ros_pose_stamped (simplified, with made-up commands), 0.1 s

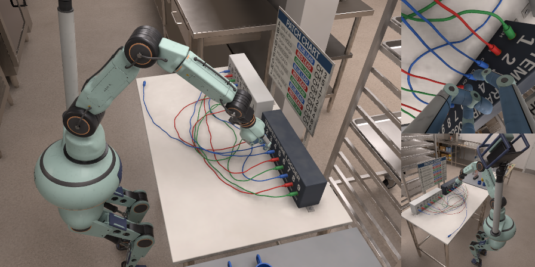R 582 -181 85, 43 3 -90, 90 7 43, 29, tips 0 28 103, 17 9 146, -17 10 147. Base. Camera 131 -1050 1037, 18 71 -68, 97 -24 0
pose: {position: {x: 0.5816, y: -0.1806, z: 0.0848}, orientation: {x: 0.661, y: 0.717, z: 0.162, w: 0.152}}
gripper: {position: 0.0288}
thumb: {thumb_x: 0.0000, thumb_y: 0.0285, thumb_z: 0.1027}
index: {index_x: 0.0172, index_y: 0.0091, index_z: 0.1462}
middle: {middle_x: -0.0167, middle_y: 0.0097, middle_z: 0.1467}
base: {forward: 0.0000, left: 0.0000, turn_left: 0.000}

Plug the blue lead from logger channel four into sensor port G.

pose: {position: {x: 0.5530, y: -0.1437, z: 0.0916}, orientation: {x: 0.628, y: 0.747, z: 0.168, w: 0.142}}
gripper: {position: 0.0286}
thumb: {thumb_x: 0.0000, thumb_y: 0.0284, thumb_z: 0.1027}
index: {index_x: 0.0169, index_y: 0.0088, index_z: 0.1463}
middle: {middle_x: -0.0165, middle_y: 0.0098, middle_z: 0.1467}
